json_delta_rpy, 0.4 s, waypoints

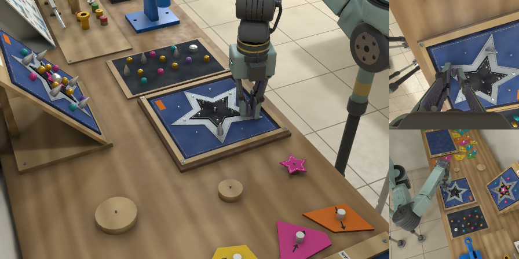R 520 -59 33, 0 0 -100, 95 -30 0, 12. Base. Camera 979 637 681, -32 -69 -65, -90 44 -2

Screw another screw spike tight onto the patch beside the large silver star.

{"arm": {"position": {"x": 0.1, "y": 0.2, "z": 0.0}, "rotation": {"roll": 0.0, "pitch": 0.0, "yaw": 0.9}, "grip": 0.23}, "base": {"forward": -0.1, "left": -0.1, "turn_left": 0.0}}
